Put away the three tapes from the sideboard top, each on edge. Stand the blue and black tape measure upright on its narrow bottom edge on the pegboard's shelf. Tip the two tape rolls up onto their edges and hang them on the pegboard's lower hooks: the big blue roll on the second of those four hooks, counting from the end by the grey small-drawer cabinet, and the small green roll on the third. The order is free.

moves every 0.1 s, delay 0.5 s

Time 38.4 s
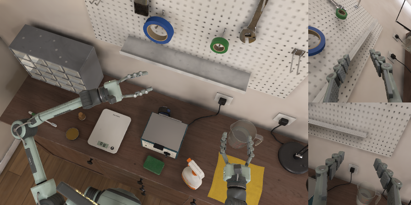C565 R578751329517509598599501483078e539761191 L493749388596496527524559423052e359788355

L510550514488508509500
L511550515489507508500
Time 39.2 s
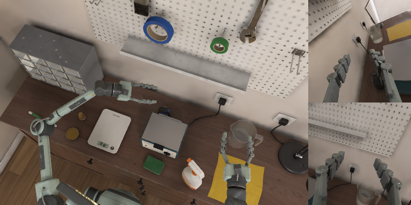C565 R578751329517509598599501483078e538761191 L500794397596529497489527404052e370808363

L507534506494504505500
L505524504496502504500
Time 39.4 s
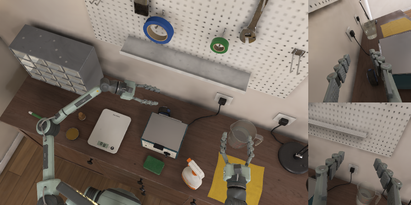C565 R578751329517509598599501483078e538761191 L503805400593535489482518403052e376811364

L504515503498501503500
L502507501
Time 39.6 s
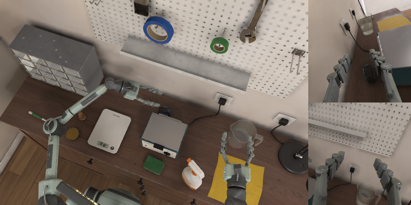C565 R578751329517509598599501483078e539761191 L505816403590539482477510403052e382814365

hold
L499500500500500500500
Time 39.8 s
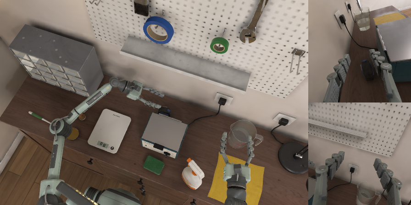C565 R578751329517509598599501483078e538761191 L507824404588542476472504404052e389817365

hold
L501501500
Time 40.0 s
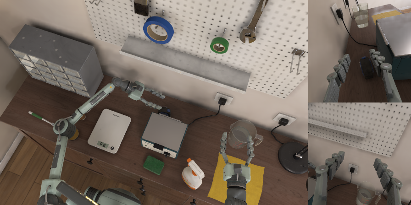C565 R578751330517509598599501483078e538761191 L508829405586543474471500404052e393819365

L503509497
L506518495
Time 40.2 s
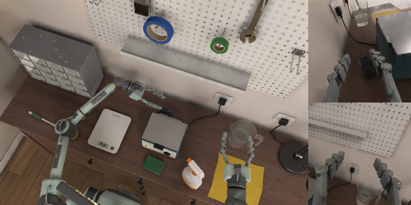C565 R578751329517509598599501483078e539761191 L509830405586544473470500404052e394819365

L508526494
L510530492500501500500
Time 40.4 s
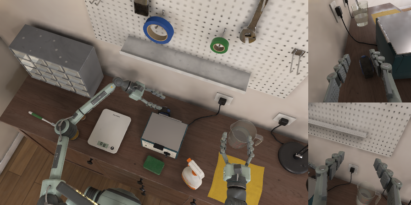C565 R578751329517509598599501483078e539761191 L508830405586544473470500404052e394819365

L509528493
L507524495500500499464
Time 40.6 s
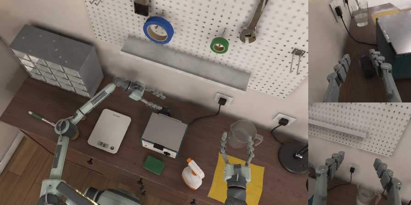C565 R578751329517509598599501483078e539761191 L509831405586544473470500404052e394819365

L505518498
L504514499500500500500
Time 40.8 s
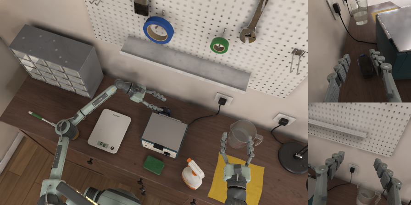C565 R578751329517509598599501483078e539761191 L511837403586544473470500404052e394823365

L502507499
hold
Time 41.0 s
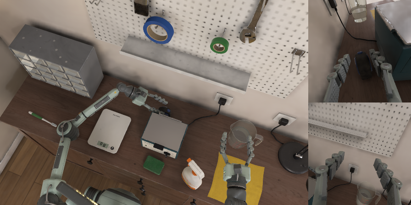C565 R578751330517509598599501483078e539761191 L513844402586544472469500405052e395827365

L500500500
hold
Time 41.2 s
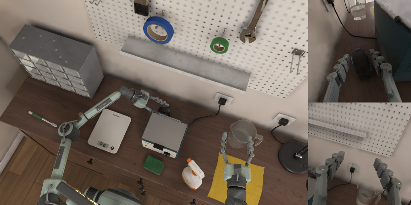C565 R578751329517509598599501483078e539761191 L514848401586543473470500405052e395828364

hold
hold
